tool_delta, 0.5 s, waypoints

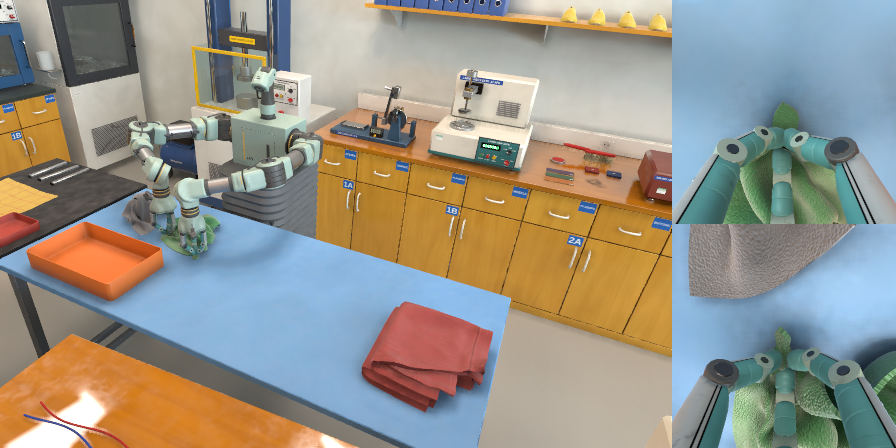R -591 922 1508, 0 100 0, 87 0 49, 4, tips 0 -10 147, 9 6 147, -8 6 147. L -452 923 1378, 0 100 0, -65 0 -76, 1, tips 0 6 146, 5 -2 146, -12 -9 146. Base. Camera 940, 3 50 87, 100 -5 0

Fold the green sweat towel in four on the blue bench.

R500501446500500488539t500534475i463478463m537477461 L499492453500499500543t500469476i464520461m537523464 B500500500
